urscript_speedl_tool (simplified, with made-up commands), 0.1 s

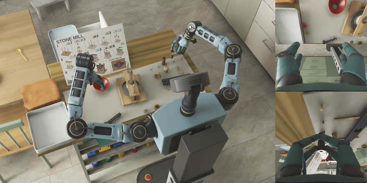R 244 1541 1320, -44 89 -12, 26 0 -97, 0, tips 19 -9 128, 19 5 127, -19 16 130, -19 -16 130. L -232 1350 912, 1 100 0, 93 -1 38, 108, tips 19 62 131, 19 -62 131, -19 -62 131, -19 62 131. Base. Camera 1649, 0 83 55, 100 -1 0

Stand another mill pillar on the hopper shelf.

right: speedl(in_tool([-0.207, 0.039, -0.081, 0.00, 0.00, 0.00]), a=5)
right: rq_move(255)
right: set_thumb([0.000, 0.000, 0.000])
right: set_index([0.000, 0.000, 0.000])
right: set_middle([0.000, 0.000, 0.000])
right: set_ring([0.000, 0.000, 0.000])
left: speedl(in_tool([0.000, 0.000, 0.000, 0.00, 0.00, 0.00]), a=5)
left: rq_move(10)
left: set_thumb([0.000, 0.000, 0.000])
left: set_index([0.000, 0.000, 0.000])
left: set_middle([0.000, 0.000, 0.000])
left: set_ring([0.000, 0.000, 0.000])
set_base([0.000, 0.000, 0.00])
